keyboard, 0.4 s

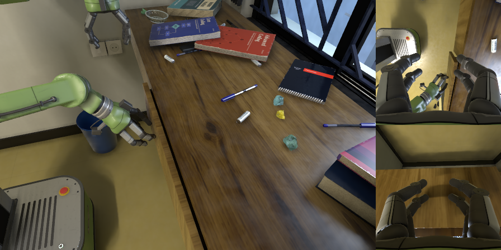R -131 545 535, 60 78 19, -30 0 95, 43, tips 18 -30 146, 18 30 146, -18 29 147, -18 -30 147. L -243 339 744, 0 100 0, 96 0 30, 72, tips 18 44 147, 18 -44 147, -18 -44 147, -18 44 147. Base. Camera 1256, 0 69 72, 100 0 0

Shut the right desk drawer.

R> d18 w6 L> x1
